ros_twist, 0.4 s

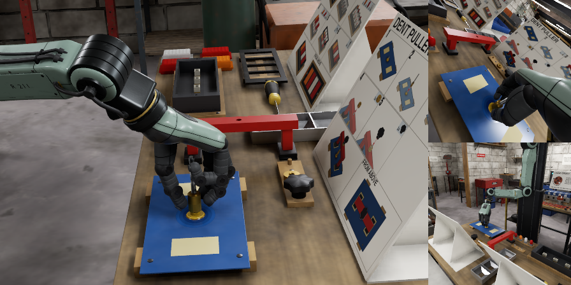R 462 -185 57, 0 -1 -100, 99 17 0, 23, tips 19 35 149, 31 77 150, 8 77 150, -14 48 80. Camera 262 -1073 534, 24 89 -39, 96 -28 -5

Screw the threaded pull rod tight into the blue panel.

twist: {linear: {x: 0.000, y: 0.000, z: 0.000}, angular: {x: 0.01, y: 0.01, z: 1.49}}
gripper: {position: 0.023}
thumb: {thumb_x: 0.000, thumb_y: 0.000, thumb_z: 0.000}
index: {index_x: 0.000, index_y: 0.000, index_z: 0.000}
middle: {middle_x: 0.000, middle_y: 0.000, middle_z: 0.000}
ring: {ring_x: 0.000, ring_y: 0.000, ring_z: 0.000}
